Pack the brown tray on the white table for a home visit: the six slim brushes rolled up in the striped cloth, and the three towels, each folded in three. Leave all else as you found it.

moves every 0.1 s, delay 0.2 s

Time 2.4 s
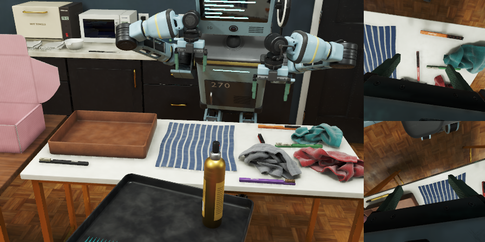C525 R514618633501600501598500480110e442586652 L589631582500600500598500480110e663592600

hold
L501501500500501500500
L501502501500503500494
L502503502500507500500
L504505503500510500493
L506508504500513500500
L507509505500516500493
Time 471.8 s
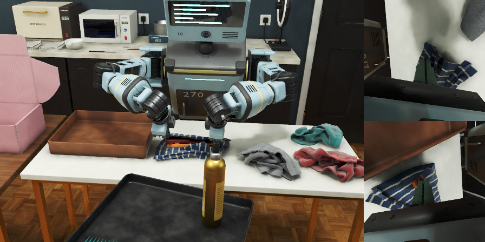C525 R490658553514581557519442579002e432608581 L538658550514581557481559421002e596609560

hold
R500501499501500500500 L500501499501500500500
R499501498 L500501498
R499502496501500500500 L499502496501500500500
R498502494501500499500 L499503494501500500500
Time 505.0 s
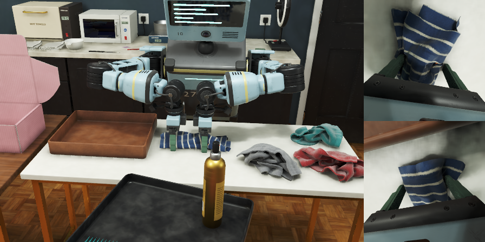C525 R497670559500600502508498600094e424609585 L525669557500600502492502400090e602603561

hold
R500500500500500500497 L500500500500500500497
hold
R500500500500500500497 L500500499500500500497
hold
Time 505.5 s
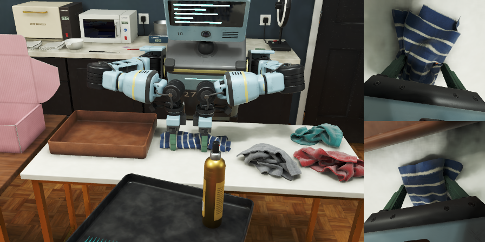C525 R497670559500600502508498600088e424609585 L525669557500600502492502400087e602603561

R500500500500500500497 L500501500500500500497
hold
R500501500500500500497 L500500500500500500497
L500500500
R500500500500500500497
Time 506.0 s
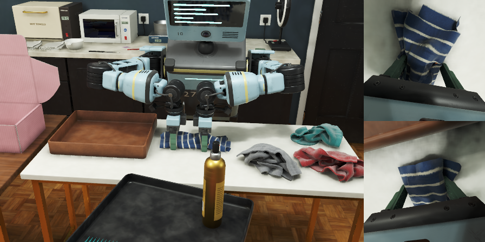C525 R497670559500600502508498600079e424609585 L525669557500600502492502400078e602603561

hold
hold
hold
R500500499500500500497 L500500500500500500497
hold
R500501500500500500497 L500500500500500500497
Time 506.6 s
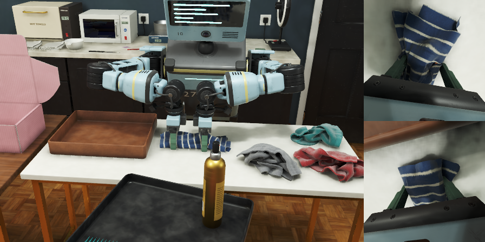C525 R497670559500600502508498600073e424609585 L525669557500600502492502400078e602603561

hold
R500500500500500500497 L500500500500500500497
hold
L500501500500500500497
hold
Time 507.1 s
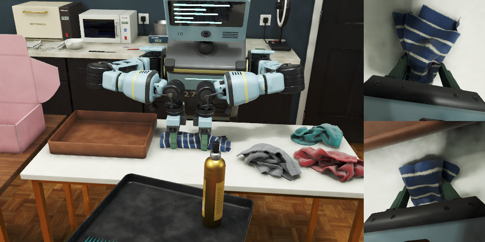C525 R497670559500600502508498600067e424609585 L525669557500600502492502400070e602603561

hold
hold
R500500500500500500497 L500500500500500500497
hold
R500500500500500500497 L500501500500500500497
hold
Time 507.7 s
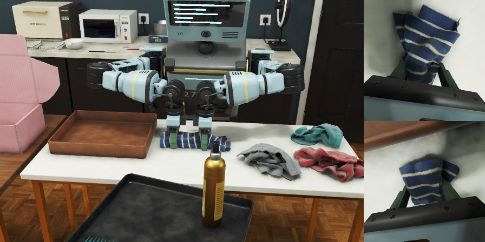C525 R497670559500600502508498600065e424609585 L525669557501600502492502400065e602603561

R499501500500500500497 L500501499500500500497
hold
R500500500500500500497 L500501500500500500497
hold
L500500499500500500497
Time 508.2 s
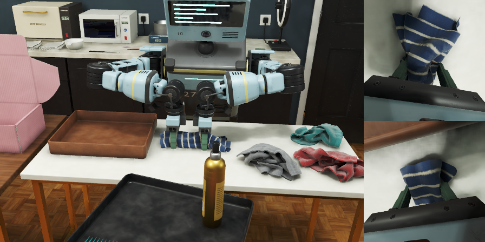C525 R497670559500600502508498600060e424609585 L525669557500600502492502400061e601603561

L500500499
R500500500 L500500500500499500497
L500500500
hold
L500500500500500500497
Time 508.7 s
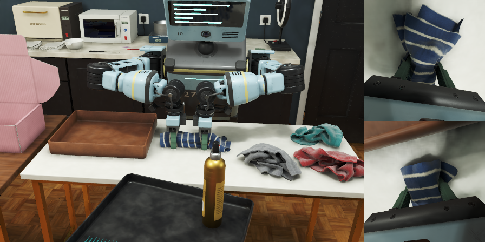C525 R497670559500600502508498600059e424609585 L525669557501600502492502400055e601603561

hold
hold
hold
hold
hold
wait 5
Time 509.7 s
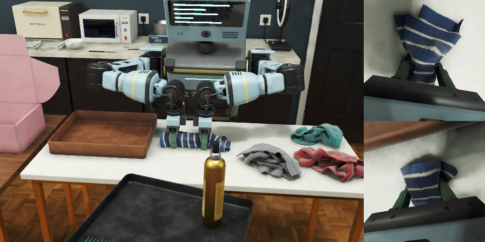C525 R497670559500600502508498600059e424609585 L525669557500600502492502400055e602603561

hold
L500499500
R500498500
L500498500
R500497500 L500497499
L500497499
R500498500 L500498500
R500498500 L500498500
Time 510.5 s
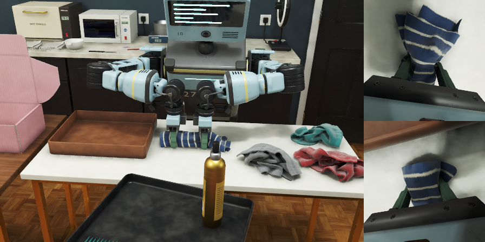C525 R497669559500600502508498600059e424609585 L525668557500600502492502400055e602603561

R500497500 L500498500e501496501
R500497500 L500498500e501496501
L500498500e501496501
R500498500 L500498500e500499500
R500497500 L500498500e499500500
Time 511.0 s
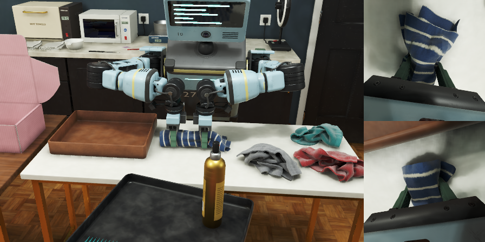C525 R497668559500600502508498600059e424609585 L525667557500600502492502400055e602602561

L500499500e500500500
L500500500
hold
hold
R500498500 L500498500
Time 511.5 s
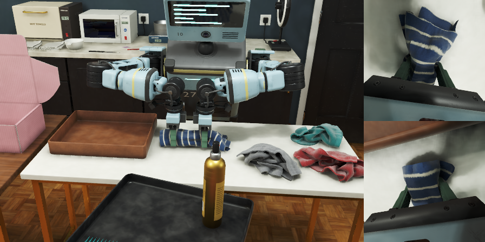C525 R497667559500600502508498600059e424608585 L525666557501600502492502400055e602601561

R500496500 L500496500
R500495500 L500495500
R500496501 L500496500
R500496500 L500496500
R500495500 L500496499
R500495500e500493501 L500495499
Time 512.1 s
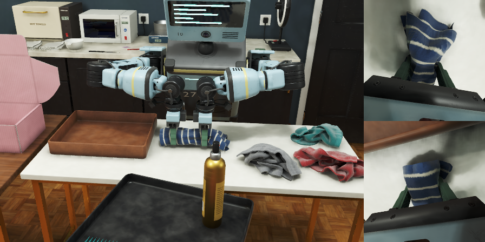C525 R497666559500600502508498600059e424608585 L525665557501600502492502400055e602600562

R500495501 L500495500
R500495501 L500496500
R500496500 L500496500
R500496500 L500496499
R500495500 L500495500
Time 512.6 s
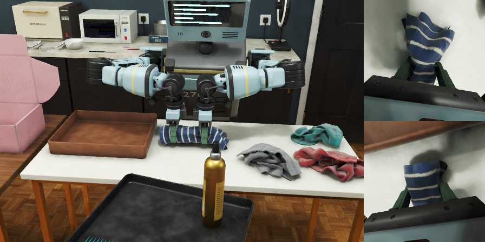C525 R497663559500600502508498600059e424605586 L525662557501600502492502400055e602599562

R500495500 L500495500
R500495500 L500496500
R500496500 L500496500
R500496500 L500496500
L500497500
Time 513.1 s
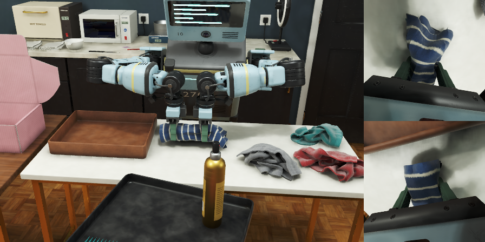C525 R497661559500600502508498600059e424604586 L525660557500600502492502400055e602598562

hold
hold
hold
R500496501 L500496500
R500492501 L500492500
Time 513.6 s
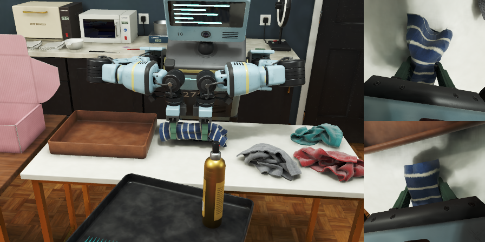C525 R497660559500600502508498600059e424604586 L525659557501600502492502400055e602598562

R500490500 L500491500
R500490500 L500491499
R500490500 L500491499e501491503
R500491500 L500491500e502491503
R500491501 L500491500e501494502
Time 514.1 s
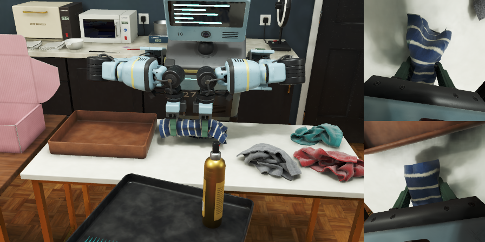C525 R496656559500600502508498600059e424602586 L525655557500600502492502400055e602596563

R500491500 L500491500e501497501
R500491500 L500491500
R500490500 L500491500
R500490500 L500491500
R501491500 L500491500
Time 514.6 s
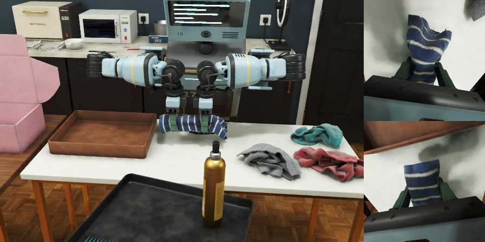C525 R496651559500600502508498600059e425600587 L525650557501600502492502400055e602593564

R500491501 L500491500
R500491501 L500491500
R500490500 L500491499
R500490500 L500491499
R500491500 L500491500
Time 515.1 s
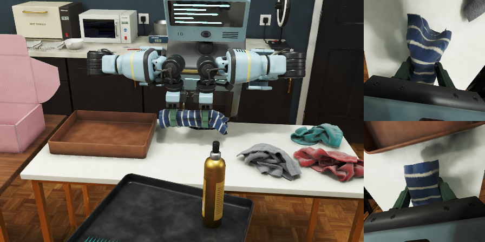C525 R497646559500600502508498600059e425598587 L525645557501600502492502400055e602591564

R500492500 L500492500
R500494500 L500495500
hold
hold
hold
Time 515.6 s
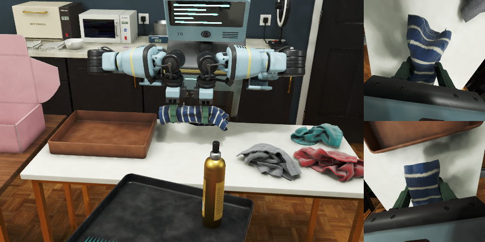C525 R496642559500600502508498600059e426596587 L525641557501600502492502400055e602590565

hold
hold
hold
hold
hold
B500500499
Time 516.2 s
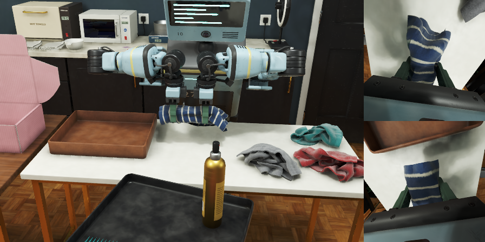C525 R497642559500600502508498600059e426596587 L525642557501600502492502400054e602590565

B499499496
B498498493
R500500501 B497497491
B497496489
B496495487
B496495485
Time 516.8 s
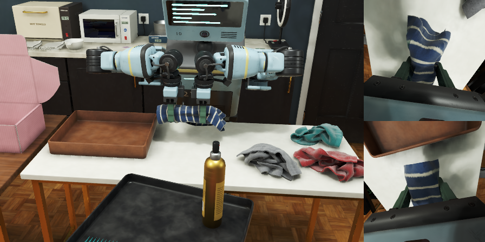C525 R494642560500600502510498599058e423596590 L523642558501600502490502401054e599590565

B495495484
B495494484
B495494484
B495495483
B496495484
